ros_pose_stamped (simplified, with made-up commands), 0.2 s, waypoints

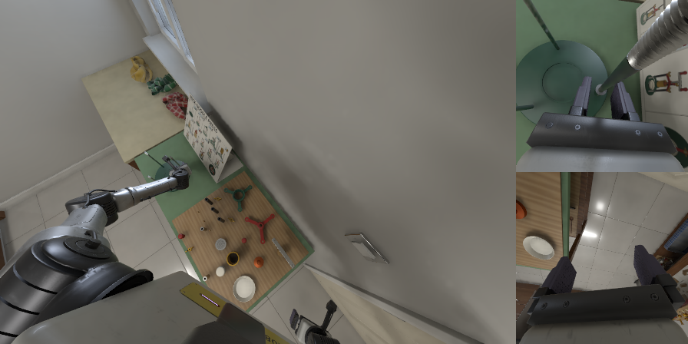R 50 -250 203, 0 0 -100, 0 -100 0, 94. L 354 581 86, 41 64 -65, 84 -55 -1, 34. Base. Head 27 68. Camera 211 26 960, 33 17 -93, 46 -89 0
right_pose: {position: {x: 0.0500, y: -0.2500, z: 0.2028}, orientation: {x: 1.000, y: 0.000, z: 0.000, w: 0.001}}
right_gripper: {position: 0.0940}
left_pose: {position: {x: 0.3544, y: 0.5812, z: 0.0858}, orientation: {x: -0.800, y: -0.432, z: -0.365, w: 0.200}}
left_gripper: {position: 0.0336}
base: {forward: 0.0000, left: 0.0000, turn_left: 0.000}
head: {pan: 0.476, tilt: 1.186}

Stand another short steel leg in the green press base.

right_pose: {position: {x: 0.0501, y: -0.2500, z: 0.2028}, orientation: {x: 1.000, y: 0.000, z: 0.000, w: 0.001}}
left_pose: {position: {x: 0.3454, y: 0.5678, z: 0.1338}, orientation: {x: -0.814, y: -0.439, z: -0.334, w: 0.185}}
